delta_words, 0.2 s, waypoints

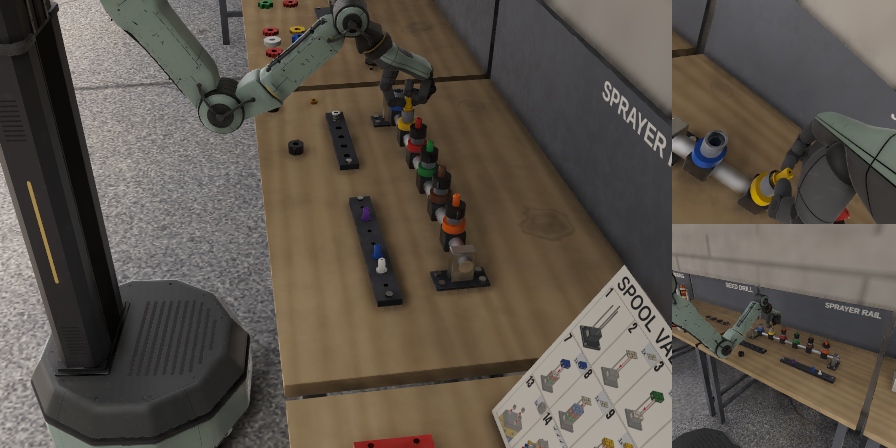R 159 764 1527, 5 100 -1, 99 -5 12, 3, tips 22 40 128, 24 69 130, 8 54 76, -13 51 67. Base. Camera 1685, 0 58 82, 100 1 0

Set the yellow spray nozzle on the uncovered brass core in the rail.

R open 3t500497500i500503500m500500500r500500500 B500500500
